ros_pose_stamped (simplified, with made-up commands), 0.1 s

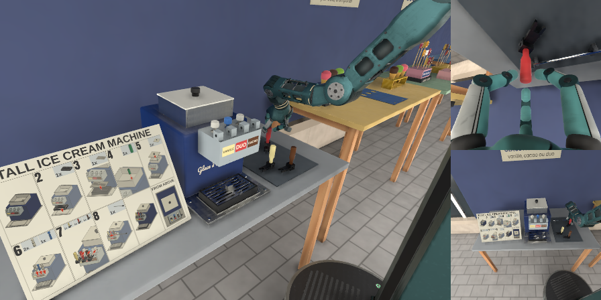R 529 -256 828, 41 -36 -84, 89 38 27, 36, tips 0 -25 153, 23 13 153, -23 14 152. Base. Camera 175 843 1312, 40 -78 -47, -87 -48 5
pose: {position: {x: 0.5289, y: -0.2562, z: 0.8281}, orientation: {x: 0.558, y: 0.780, z: -0.030, w: 0.283}}
gripper: {position: 0.0358}
thumb: {thumb_x: 0.0000, thumb_y: -0.0251, thumb_z: 0.1528}
index: {index_x: 0.0229, index_y: 0.0132, index_z: 0.1527}
middle: {middle_x: -0.0234, middle_y: 0.0135, middle_z: 0.1524}
base: {forward: 0.0000, left: 0.0000, turn_left: 0.000}

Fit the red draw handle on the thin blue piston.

pose: {position: {x: 0.5284, y: -0.2563, z: 0.8208}, orientation: {x: 0.555, y: 0.781, z: -0.027, w: 0.286}}
gripper: {position: 0.0259}
thumb: {thumb_x: 0.0000, thumb_y: -0.0190, thumb_z: 0.1528}
index: {index_x: 0.0179, index_y: 0.0102, index_z: 0.1527}
middle: {middle_x: -0.0194, middle_y: 0.0115, middle_z: 0.1524}
base: {forward: 0.0001, left: 0.0000, turn_left: 0.000}
